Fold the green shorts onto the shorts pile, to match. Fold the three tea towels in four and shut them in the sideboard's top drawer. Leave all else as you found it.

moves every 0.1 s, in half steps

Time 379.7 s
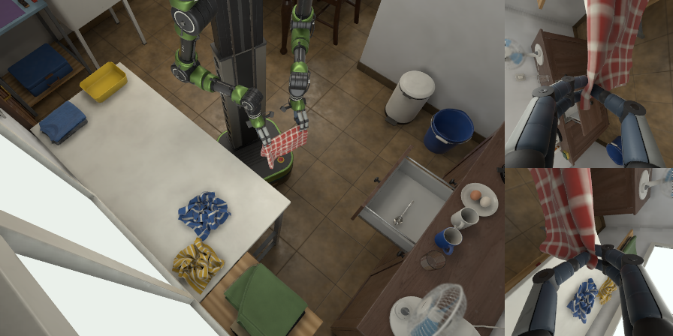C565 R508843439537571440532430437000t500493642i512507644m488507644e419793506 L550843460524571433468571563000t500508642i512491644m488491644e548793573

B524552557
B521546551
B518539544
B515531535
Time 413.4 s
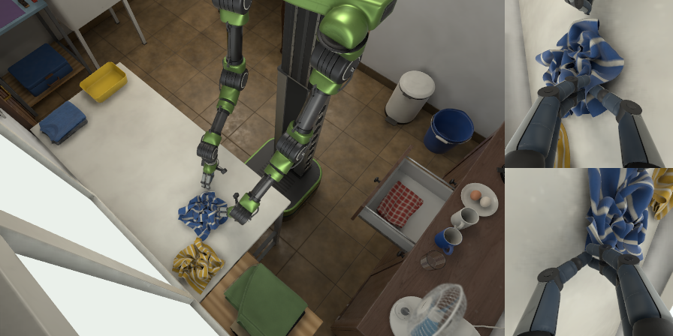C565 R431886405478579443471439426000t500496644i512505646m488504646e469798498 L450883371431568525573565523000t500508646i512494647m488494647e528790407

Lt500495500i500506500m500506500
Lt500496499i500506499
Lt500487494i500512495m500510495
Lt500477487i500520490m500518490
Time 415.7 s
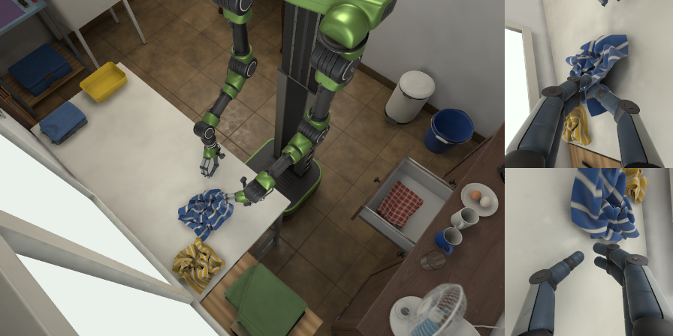C565 R433881419483566426443433453014t500484646i512515647m488515647e478799516 L458862377422562505562576522000t500506646i512496648m488498647e551799431

R505492519480516482500t500499500i500501500m500501500 L515458513491490508500
R507492516480514482500t500497500i500503500m500503500 L514454515491492508500
R509492517479514484500t500499500i500501500m500501500 L513452514491492508500
R509492517479514484500t500497500i500503500m500502500 L512450516490492510500
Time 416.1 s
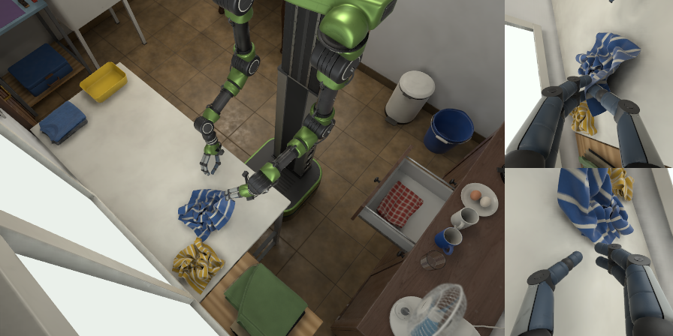C565 R434880421483559421432435466018t500482646i512517647m488517647e482798519 L460854380419559498557580520000t500506646i512496648m488498647e557799437

R511492518479514484500t500499500i500501500 L509446517490490510500
R509492517482514483500t500498500i500502500m500502500 L508442518491492508500
R510494515482514483500 L507440520491492508500
R508494514482514483500t500498500i500502500m500502500 L504438521491492508500
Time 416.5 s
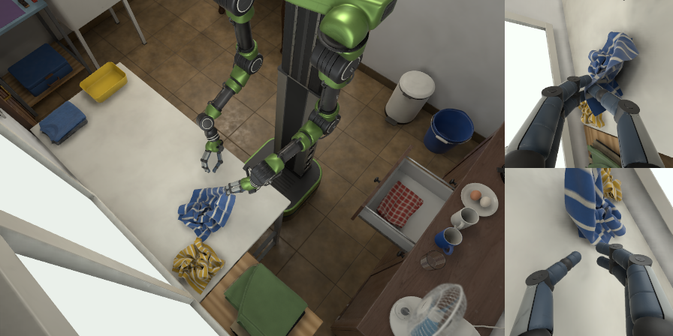C565 R435878424482552416423439479022t500480646i512519647m488519647e485798522 L462845382417554490552583518000t500506646i512496648m488498647e563799443

R511494513481514485500m500501500 L502438520491492508500
R510494515481514485500t500498500i500502500m500502500 L501436522491492508500
R511492513481514485500t500499500m500501500 L500432523491492508500
R508492514482514483500t500498500i500502500m500502500 L499430525491492508500
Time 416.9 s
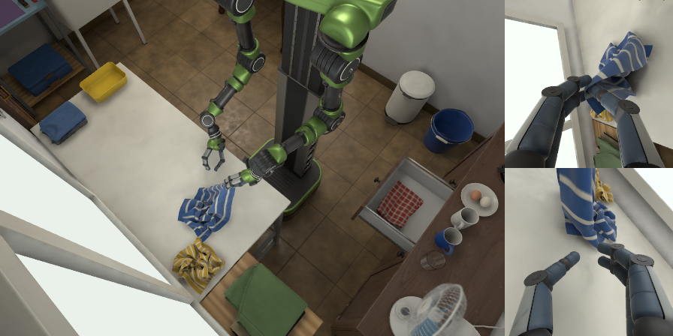C565 R437877426479544413417445492026t500478646i512521647m488521647e487797523 L462834385415550483548587516000t500506646i512496648m488498647e568798446

R509494512482512483500t500499500m500501500 L498428524491492508500
R509496512483512486500t500499500i500502500m500502500 L496432523491492508500
R508496509483512486500 L497434521492492507500
R507496508486510488500 L496444519494494506500
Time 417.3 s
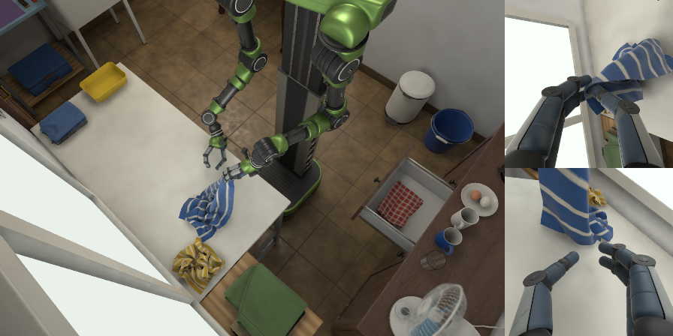C565 R438876427477538410412453503029t500477646i512523647m488522647e489797524 L461823389414545477543589513000t500506646i512496648m488498647e572797447

R505496507489508491500 L498454515494496506500
L498472511
R502498504497502498500
R502498501 L501494503
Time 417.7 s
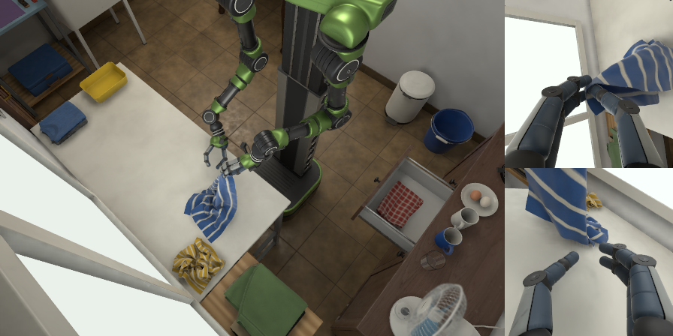C565 R438876428475534409410457509029t500477646i512523647m488523647e490797524 L460817391413543474541590512000t500506646i512496648m488498647e573797447

hold
hold
hold
L502498501500498500500
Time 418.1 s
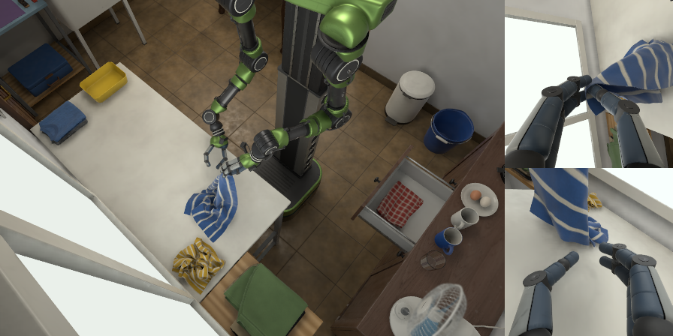C565 R438876428475534409410457509029t500477646i512523647m488523647e490797524 L460817391413542474541591512000t500506646i512496648m488498647e573797447

hold
hold
hold
hold
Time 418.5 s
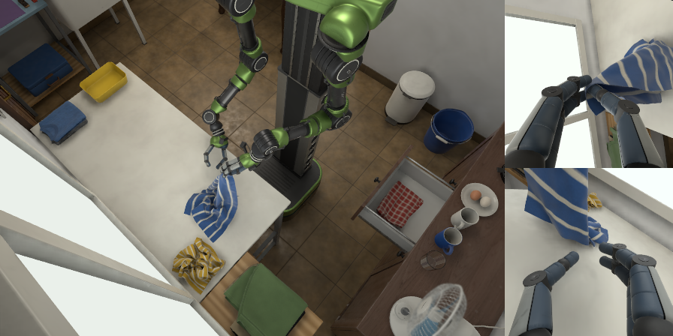C565 R438876428475534409410457509029t500477646i512523647m488523647e490797524 L460817391414543473541591512000t500506646i512496648m488498647e573797447

hold
hold
hold
hold
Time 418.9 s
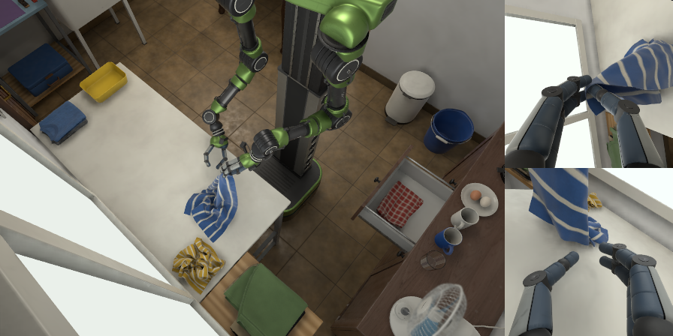C565 R438876428475534409410457509029t500477646i512523647m488523647e490797524 L460817391414543473541591512000t500506646i512496648m488498647e573797447

hold
hold
hold
hold
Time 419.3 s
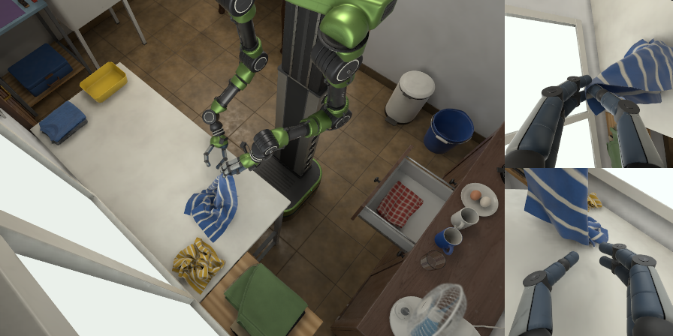C565 R438876428475534409410457509029t500477646i512523647m488523647e490797524 L460817391414543473541591512000t500506646i512496648m488498647e573797447

hold
hold
hold
hold
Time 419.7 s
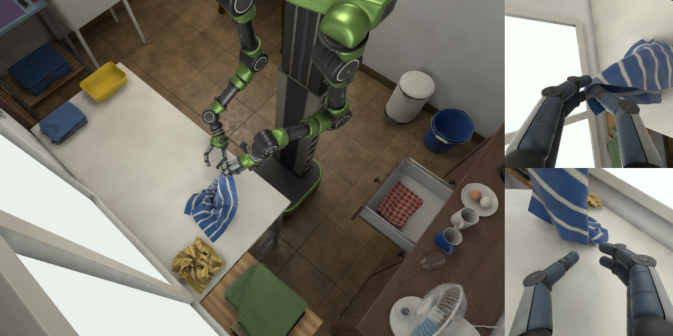C565 R438876428475534409410457509029t500477646i512523647m488523647e490797524 L460817391414543473541591512000t500506646i512496648m488498647e573797447

R503496499498500499500 L501496498499498502500
R506494497496502500500 L500490496499494502500
R512490495492502498500 L498482492498488503500
R516486493489502498500 L497476489497484505500
